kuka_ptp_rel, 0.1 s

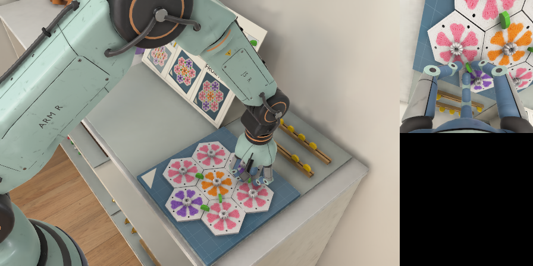R joints 8 41 99 3 33 -102, 498 -74 45, 0 1 -100, -2 100 1, 19, tips 0 -17 146, 16 10 147, -15 8 146. Torso joints 291. Base. Camera 74 -425 776, 41 54 -73, 79 -61 -1

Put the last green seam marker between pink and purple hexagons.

PTP_REL {A1 -0.23, A2 -0.71, A3 -0.51, A4 -0.14, A5 1.23, A6 0.38}
GRIP(19.6)
